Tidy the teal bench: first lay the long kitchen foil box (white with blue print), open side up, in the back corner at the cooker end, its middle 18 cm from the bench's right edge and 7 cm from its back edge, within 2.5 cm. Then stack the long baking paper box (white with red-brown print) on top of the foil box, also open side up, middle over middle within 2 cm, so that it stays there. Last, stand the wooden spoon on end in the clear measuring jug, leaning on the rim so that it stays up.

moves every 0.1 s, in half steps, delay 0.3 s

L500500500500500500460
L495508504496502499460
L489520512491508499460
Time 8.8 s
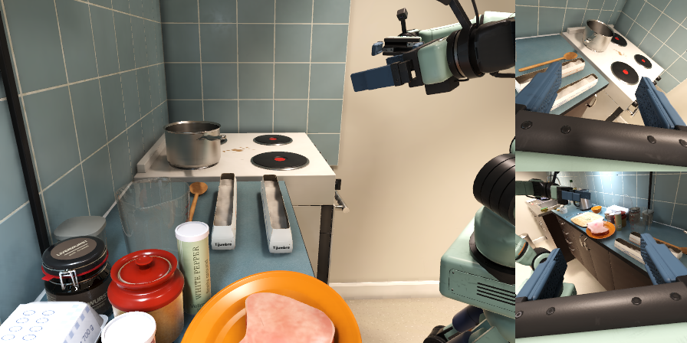C519 R594501507448511415415499552094e678488505 L550509406439524576573479565094e651484396

L479538524482514498471
L469556532476520496500
L463568538470524494500
L460574541468526493500
L459576543467526495500
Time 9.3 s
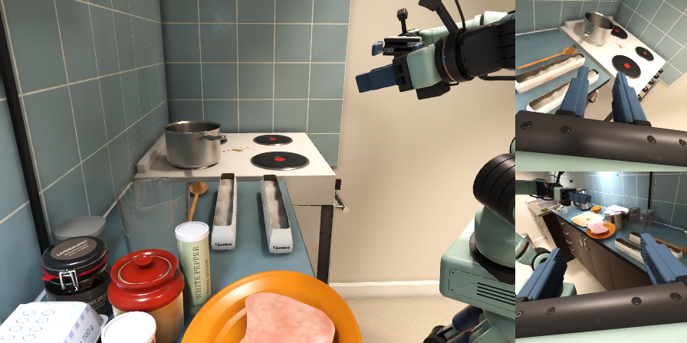C519 R594501507448510415415499552094e678488505 L548513408444530577576483563032e648483395

L459576543467526495500
L458576541467526495500
L458576541466528494500
L459576540466528494500
L459574540465526495500
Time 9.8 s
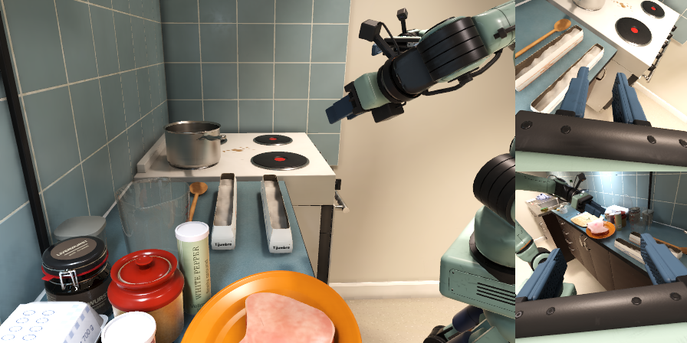C519 R594501507448510415415499552094e678488505 L539529417461551577587493549032e633479391

L457574539466526497500
L457574539467526495500
L458574537467526495500
L458574537467526495500
L459572535467526495500
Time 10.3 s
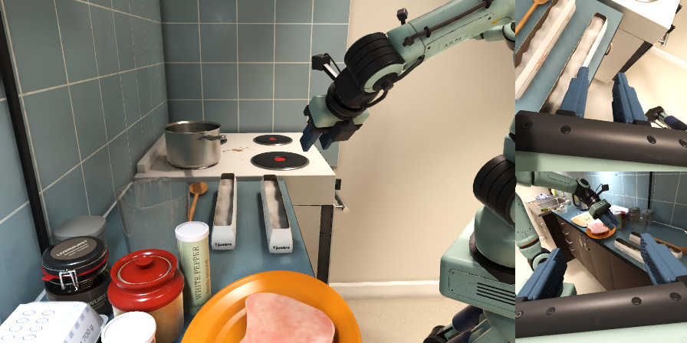C519 R594501507448511415415499552094e678488505 L529546426479571567595500531032e614478390

L459570535467526495500
L464560529472522495500
L470546523478516497500
L481530514486510500500
hold
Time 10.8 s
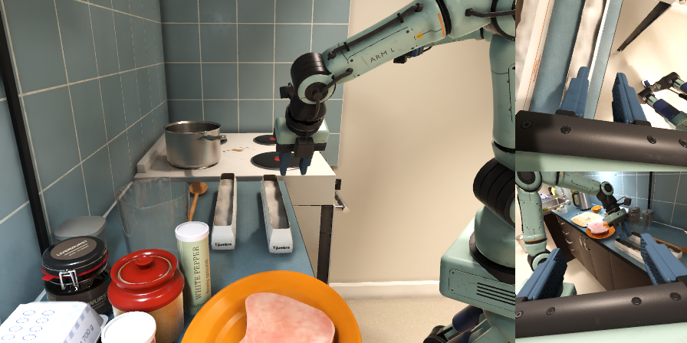C519 R594501507448511415415499552094e678488505 L520562434495587549599500510032e593482389

L498504503
hold
hold
L500504500
L502518501
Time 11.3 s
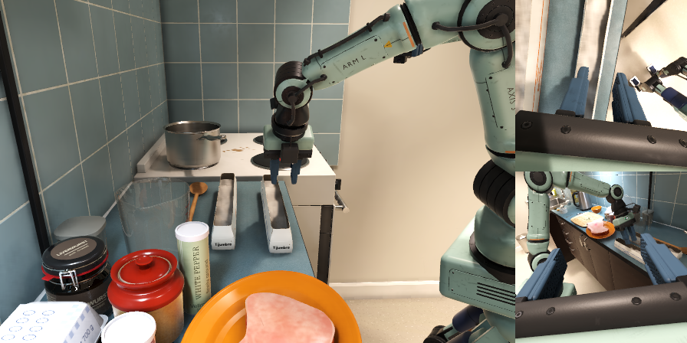C519 R594501507448510415415499552094e678488505 L517567437498591542600501504032e584486389

L502536504
L502552508
L501558510
L499558509
L500550507
L499532504
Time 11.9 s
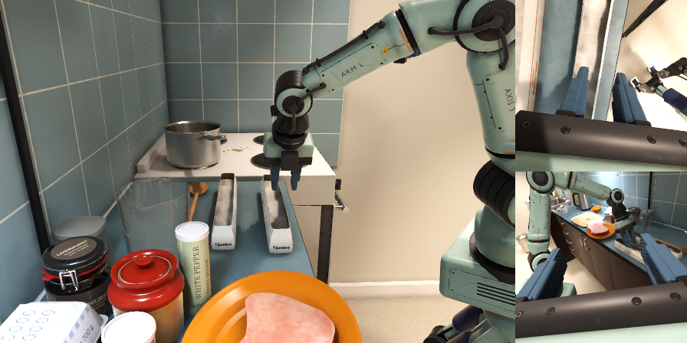C519 R594501507448510415415499552094e678488505 L517572437498591542600500504032e582487389

L501514503500500500468
L500504500
L500502500
hold
hold
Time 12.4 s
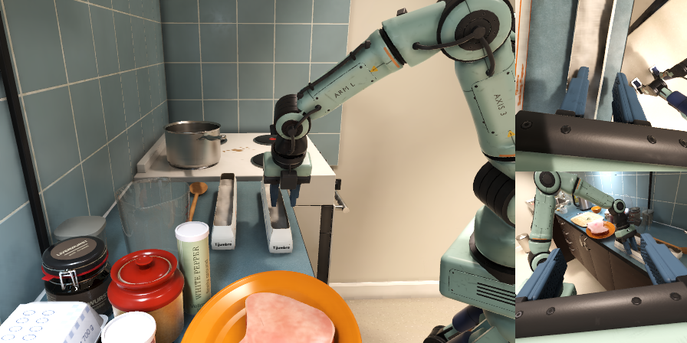C519 R594501507448511415415499552094e678488505 L517582439498591542600500504032e577490389

hold
hold
hold
hold
hold
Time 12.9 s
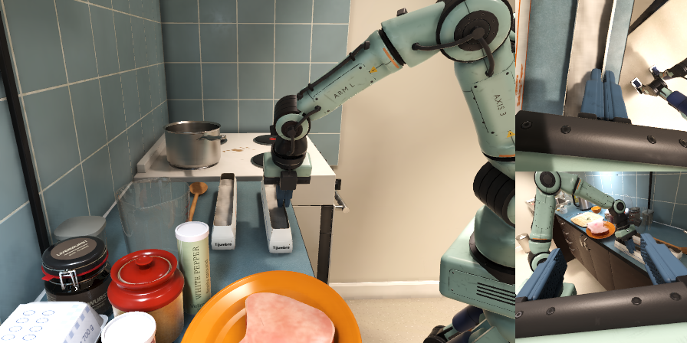C519 R594501507448510415415499552094e678488505 L517582439498591542600500504002e577490389

L497476501
L490450501501502503500
L471416504503506509500
L452396504507508514500
L438386506509510518500
L431382506510510521500
L423386511509512523500
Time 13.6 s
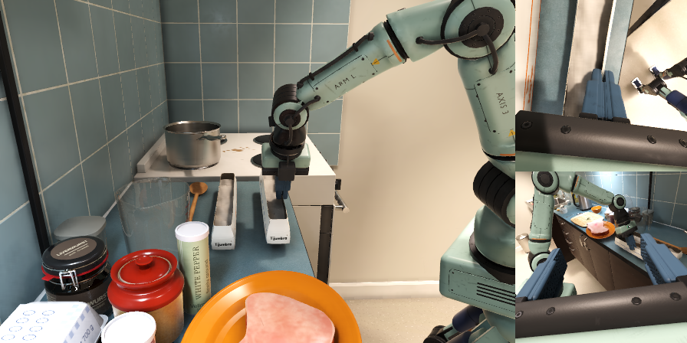C519 R594501507448510415415499552094e678488505 L515575439497591542600502503002e579488389

L416392514508510524500
L401410518505510525500
L389428522502506526500
L376452527498504525500e412564523
L369472530495502525500
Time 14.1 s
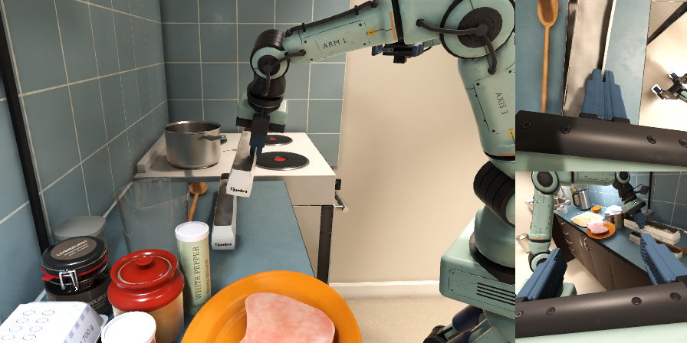C519 R594501507448510415415499552094e678488505 L500550441487586549598517495002e578489390

L369496530493500524500
L373518528492498523500
L388550523493494522500
L402580516495490518500
L422604508498488513500
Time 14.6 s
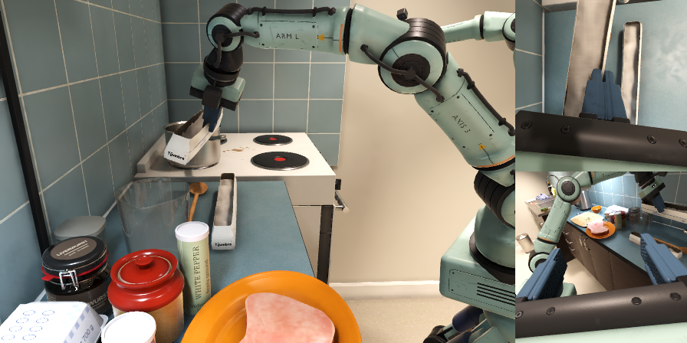C519 R594501507448511415415499552094e678488505 L473540446474584548594534491002e559504397

L436616503501486510500
L445618499503486507500
L452616499503486507500
L461596498503488507500
L472574498502490504500
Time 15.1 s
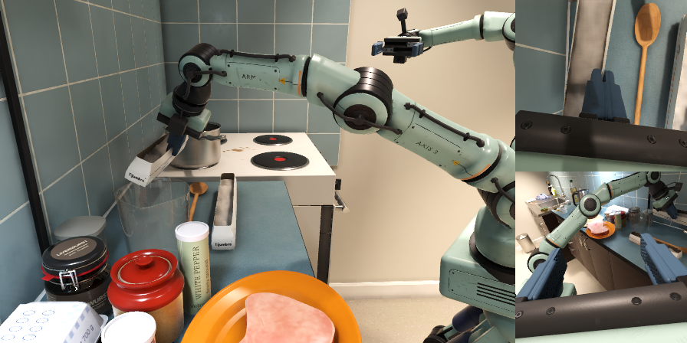C519 R594501507448511415415499552094e678488505 L453557450462582542590544495002e547521406

L482540498502494504500
hold
hold
hold
L496508499
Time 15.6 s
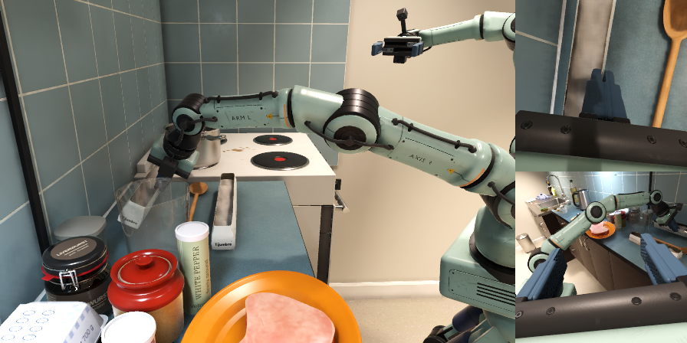C519 R594501507448511415415499552094e678488505 L445577450456580540588547503002e543529406

L493518500
L491526499
L491524499
L494514498
L496508499500500500510
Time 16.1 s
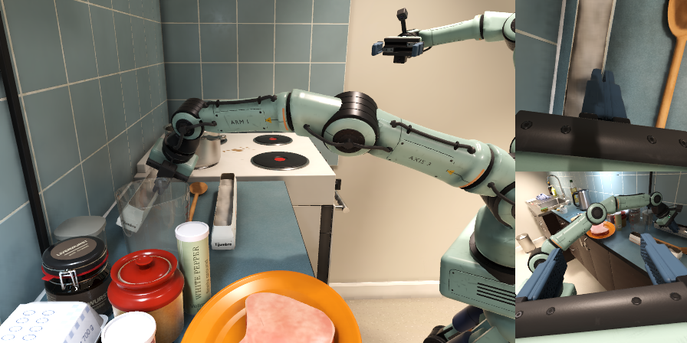C519 R594501507448510415415499552094e678488505 L444579450455580540588547504002e543531406

L493498500
L490498501500500500507
L487498501501500503500
L486494500498500506509
L484494499499500509500
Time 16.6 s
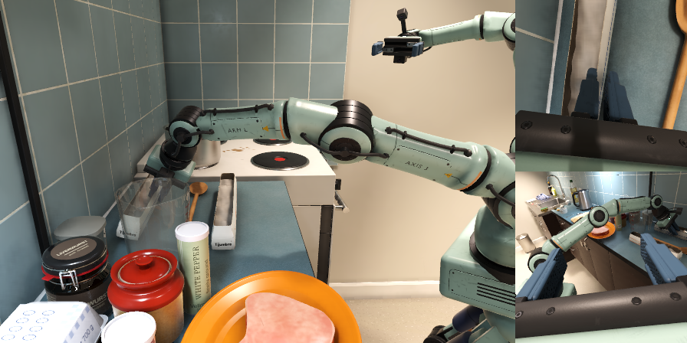C519 R594501507448510415415499552094e678488505 L442582450455580540588548504012e541534407

L484494499498500511507
L482494498501500510500
L482494498501500510505
L484494499500500507500
L488494499500500507500
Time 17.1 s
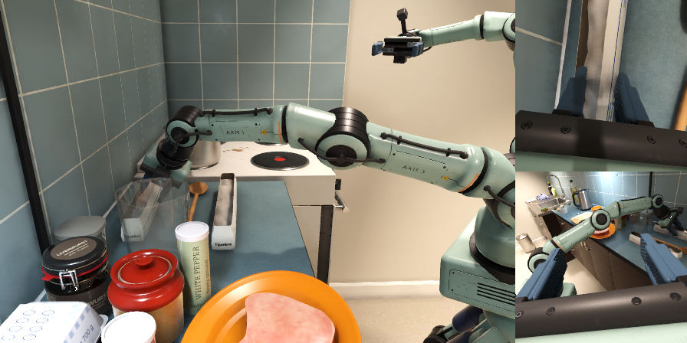C519 R594501507448510415415499552094e678488505 L439581450452578540586552504036e541537409

hold
hold
hold
L509482501
L522462500
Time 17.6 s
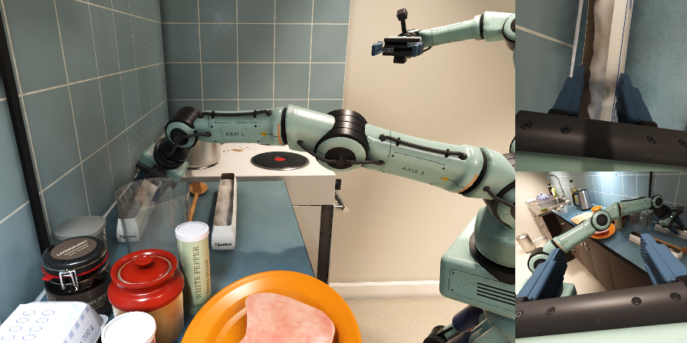C519 R594501507448510415415499552094e678488505 L437580450447575540583556503041e540538409

L539442500499500497500
L555440496499500490500
L579450490500500478500
L598464484502500468500
L612480477502500461500e541430457
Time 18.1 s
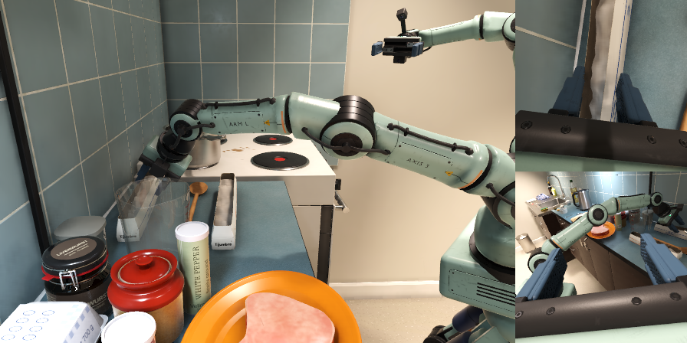C519 R594501507448510415415499552094e678488505 L440575450447575540582556504041e543530406

L616492474502500458500e540442459
L617500473500502457500e536450464
L616502474501502455491
L615502476503502456500
L609502477502500458500
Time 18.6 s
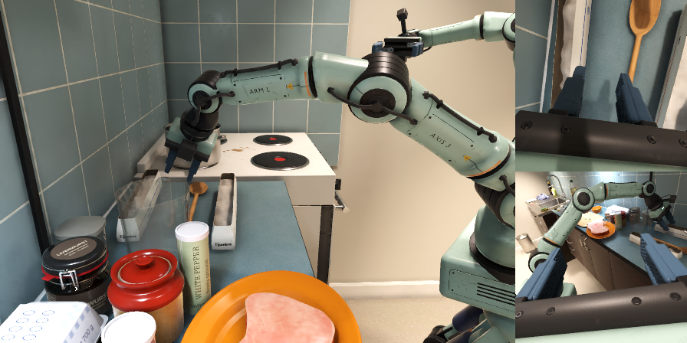C519 R594501507448510415415499552094e678488505 L460567446465584541593537504041e552513398

L591502479502500465500
L569500484501500474500
L538500490501500484500
L518500495
hold
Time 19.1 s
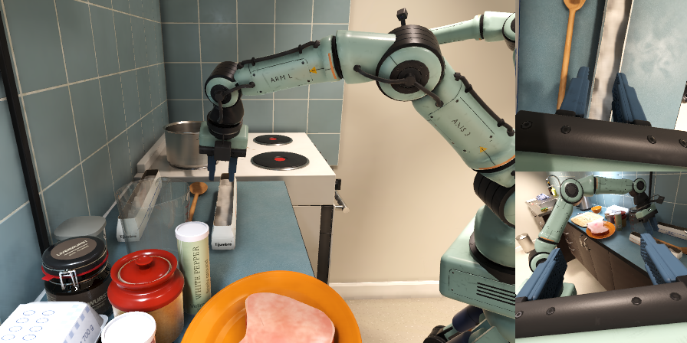C519 R594501507448510415415499552094e678488505 L484567441492590542600507504032e560503393

hold
hold
L499518504
L500536507
L501556510
L499560512
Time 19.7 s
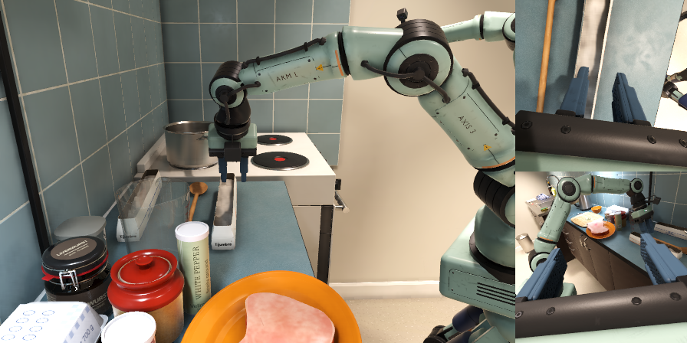C519 R594501507448510415415499552094e678488505 L489567439498590543600500505032e561502392

L499558512
L499550509
L499532504
L501514503500500500468
L500504500
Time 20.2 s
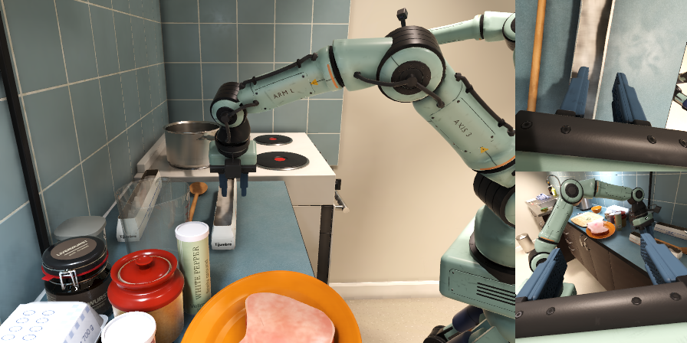C519 R594501507448511415415499552094e678488505 L489578441498591542600500504032e559505392

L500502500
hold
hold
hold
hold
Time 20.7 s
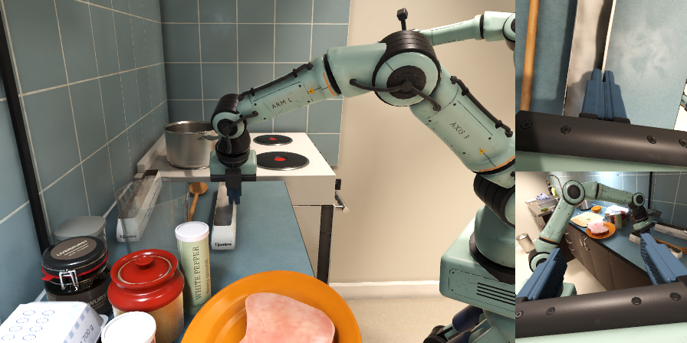C519 R594501507448510415415499552094e678488505 L489582442498590543600500504002e557506392

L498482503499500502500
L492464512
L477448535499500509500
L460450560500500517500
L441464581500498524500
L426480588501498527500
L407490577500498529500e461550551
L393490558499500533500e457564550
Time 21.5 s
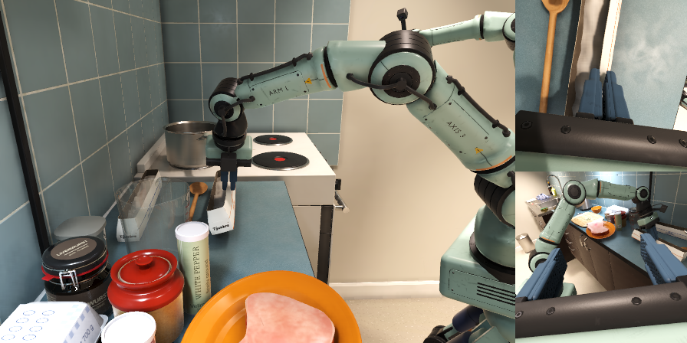C519 R594501507448510415415499552094e678488505 L485574449493590542600506504007e557506395

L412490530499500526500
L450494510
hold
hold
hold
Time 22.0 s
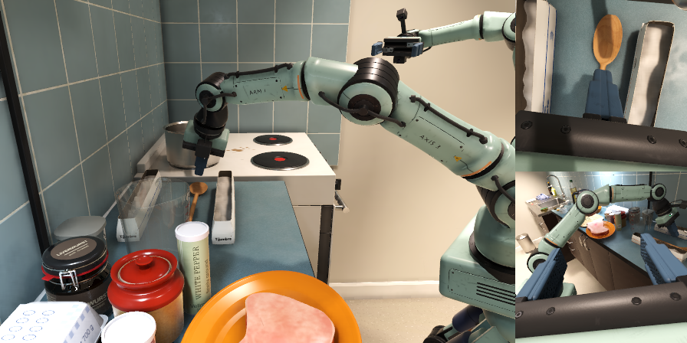C519 R594501507448511415415499552094e678488505 L466571462474587542596526505000e550516406

L515498488499500494532
L534494475501500488500
L559490455502498479500
L576488445501498474500
L586488437500498471500
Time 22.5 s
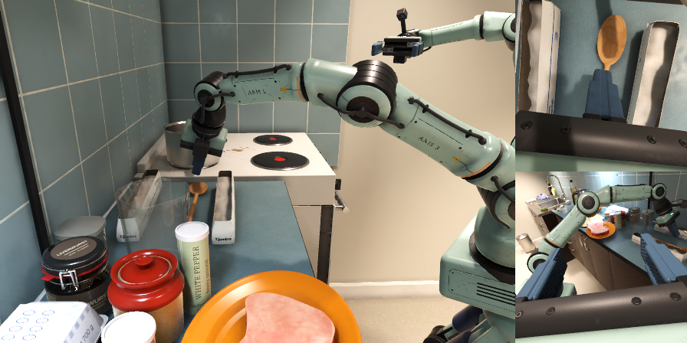C519 R594501507448510415415499552094e678488505 L466571461474587541596526505012e549517407

L585488439500500471500
L572490447501500474500
L556492460502500479500
L533494476
hold
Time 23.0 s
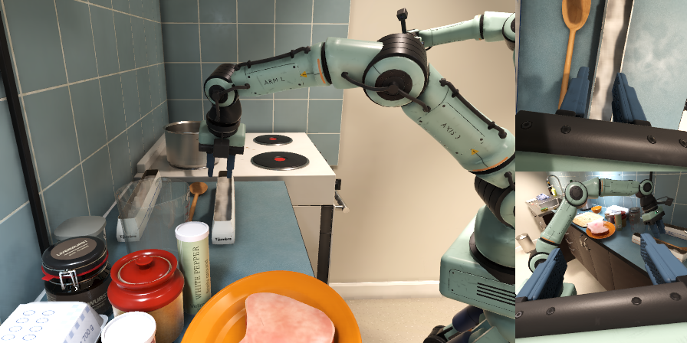C519 R594501507448510415415499552094e678488505 L482568449491590542600507506032e556507397

L504500498499500497500
hold
hold
L499518504
L500536507
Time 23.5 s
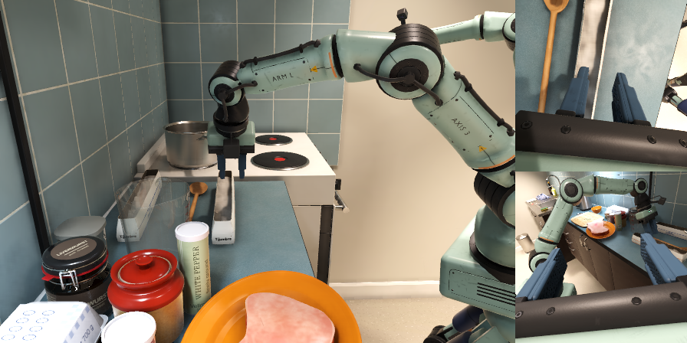C519 R594501507448510415415499552094e678488505 L488567445497591542600500506032e559503394

L499554512
L499558512
L499558512
L499550509
L499532504
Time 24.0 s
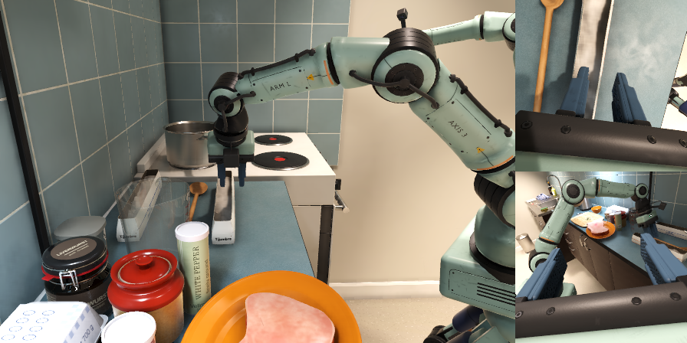C519 R594501507448510415415499552094e678488505 L488574446498591542600500506032e558505395

hold
L500504500
hold
L500500500500500500468
L500500500
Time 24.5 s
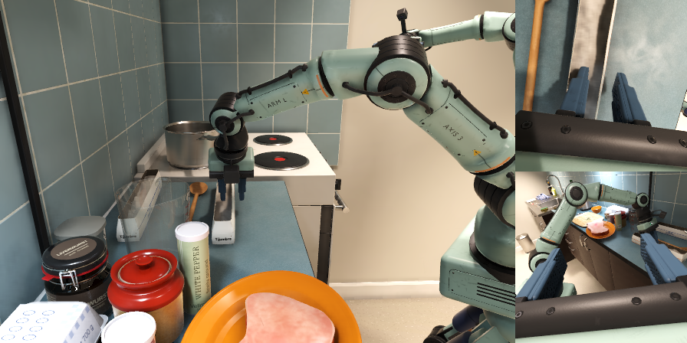C519 R594501507448510415415499552094e678488505 L488582447497591542600500506032e556507395

L500502500
L500502500
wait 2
L497480505499500502500
L488458514499500504500
L464444539500500514500
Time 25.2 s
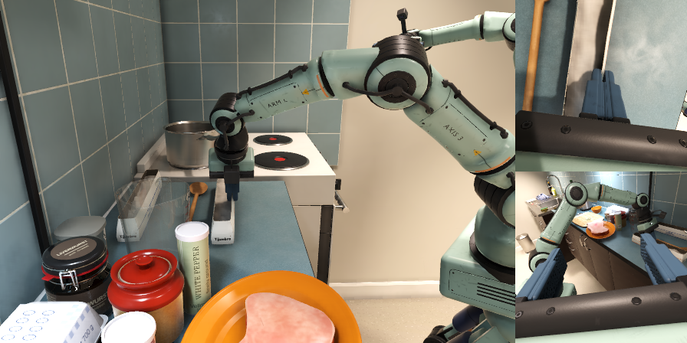C519 R594501507448510415415499552094e678488505 L488582447497591542600500506002e556508395

L439448558500500524500
L413464572500500532500e470538545
L393474570500500536500e461556554
L377480547499500538500e454572554
L368478517499500540500e454582554
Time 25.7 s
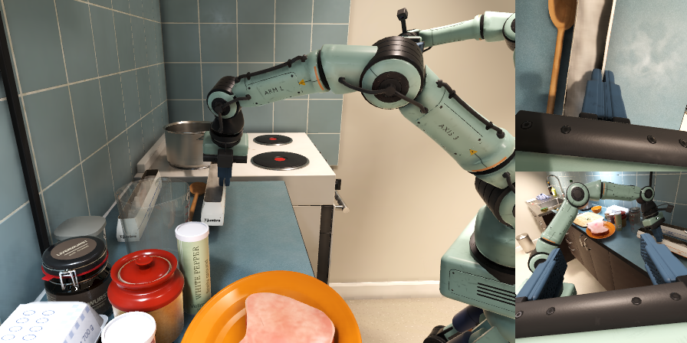C519 R594501507448510415415499552094e678488505 L481574454489590542599509506002e555508399

L370474478498498539500e462576535
L385474452498496539500e472560517
L417474437498494532500e488522489
L448480438498494525500
L476486457498494513500
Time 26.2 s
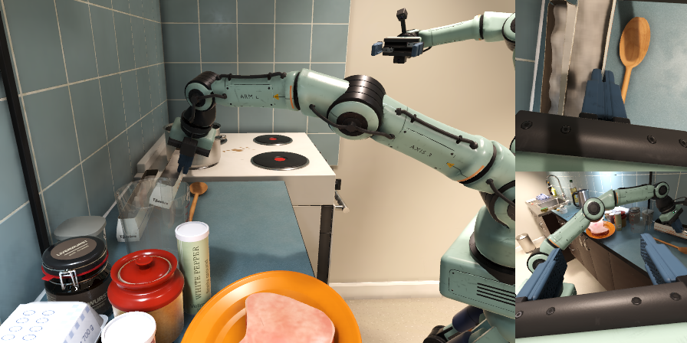C519 R594501507448510415415499552094e678488505 L455569460465585540593536506002e546524410

hold
L499498494
L499498497499500502500
hold
hold
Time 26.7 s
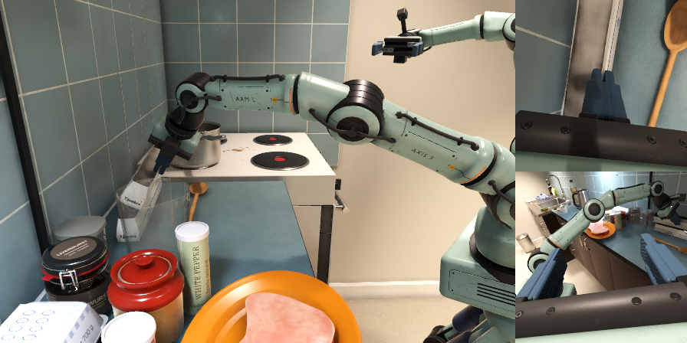C519 R594501507448511415415499552094e678488505 L445566451453580538587548509002e545525407

L497508501
L492518502
L490526501
L488524499
L494516498
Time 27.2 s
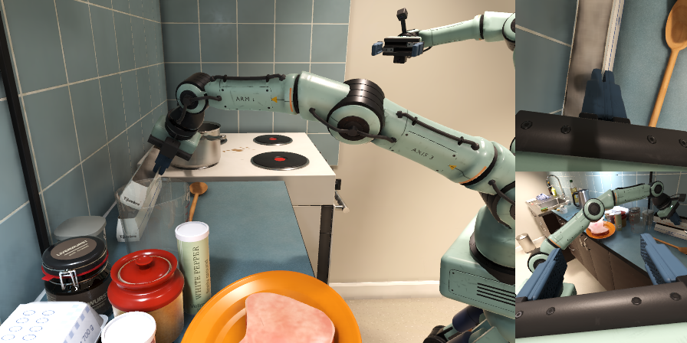C519 R594501507448510415415499552094e678488505 L445567450452580537587548508002e545525407

L496508499502500501510
L496498499
L493496500500500500507
L488496499499500502500
L486496500498500506509
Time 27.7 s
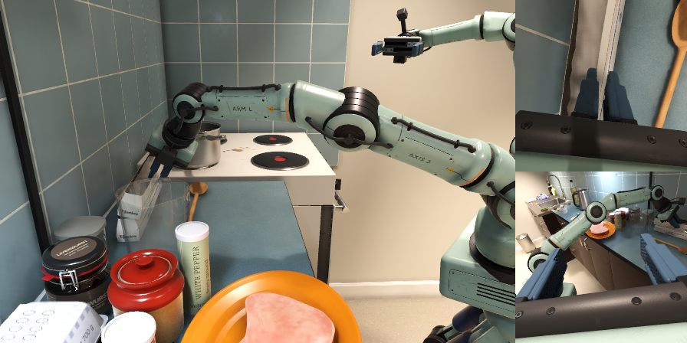C519 R594501507448510415415499552094e678488505 L443570450452579538587549509012e544528408

L484496499499500509500
L482494498498500511507
L481494497499500509500
L482494498499500509505
L487494498500500507500
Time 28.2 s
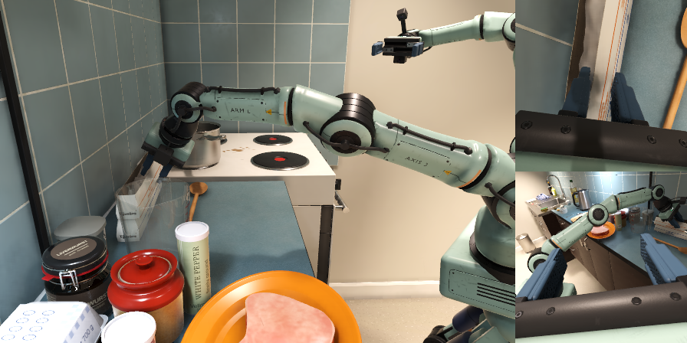C519 R594501507448510415415499552094e678488505 L441569450449577538585552508036e543531409

L490494501500500507500
L494494498
hold
hold
hold
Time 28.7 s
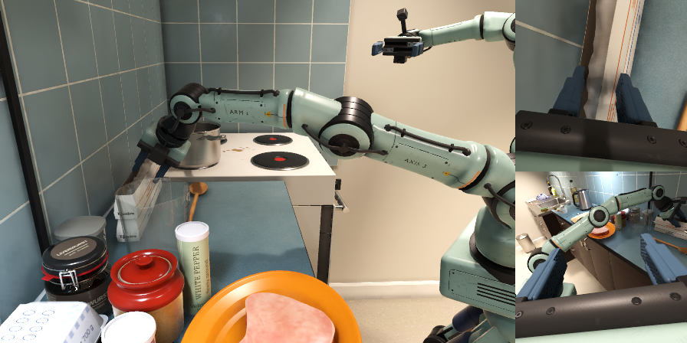C519 R594501507448510415415499552094e678488505 L438568450445575537582557508041e542533410

hold
L511480502
L524460504
L540444501498500496500
L554452495495498489500
L564478488492498480500
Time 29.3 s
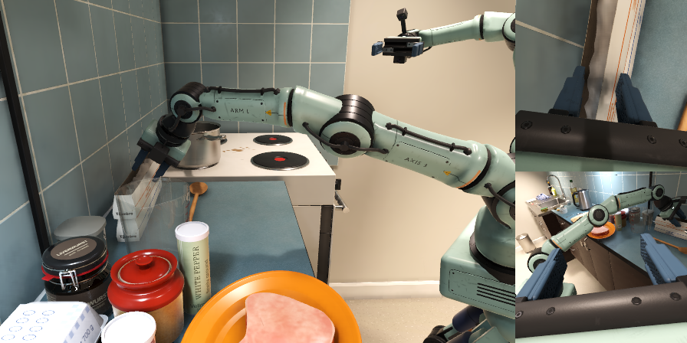C519 R594501507448511415415499552094e678488505 L438566450444574537582557508041e543532410

L568510481488498471500
L571542473485498461500
L569562469486498457485
L564574469484498456500
L560576468485498458500
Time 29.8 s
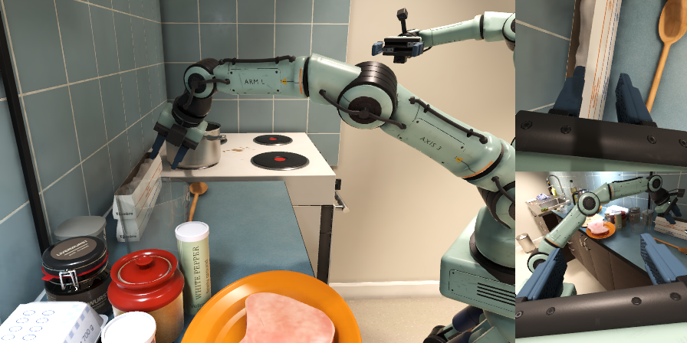C519 R594501507448510415415499552094e678488505 L451561448454583532588547506041e549518406

L551566474487498465500
L538548480491498474500
L522530488494500484500
hold
hold
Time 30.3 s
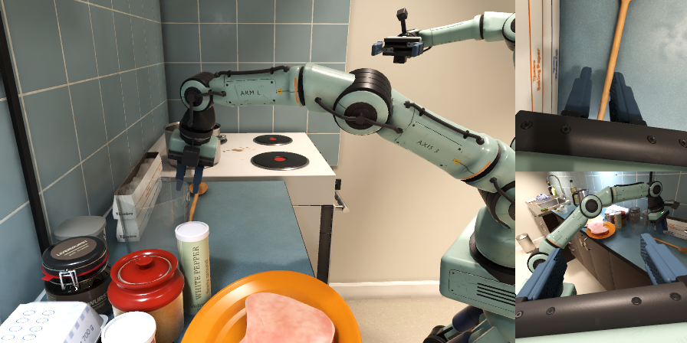C519 R594501507448510415415499552094e678488505 L464576441480596522598519504026e547520406

hold
L497522501
L494544501
L493562500
L493558500
